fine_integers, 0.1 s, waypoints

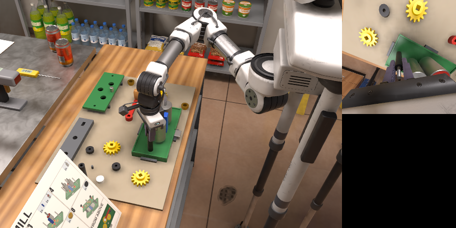R 590 82 106, 1 0 -100, 64 -77 1, 19. Base. Camera 372 836 938, 14 -72 -68, -98 -22 3
59030,8243,10615,29496,10715,108,1851,0,0,0

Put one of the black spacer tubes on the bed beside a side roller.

59027,8241,10615,29495,10719,101,3351,20,22,-3
